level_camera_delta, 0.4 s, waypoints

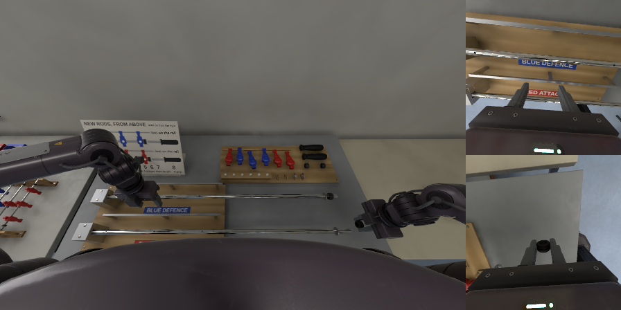R 470 631 116, 0 100 1, 0 1 -100, 26. L -298 572 173, 0 99 -13, 100 0 0, 60. Base. Head 0 56. Camera 712, 0 83 56, 100 0 0

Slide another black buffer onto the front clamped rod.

R479501479499500500490 L499501501500500500500 B500500500 E500500
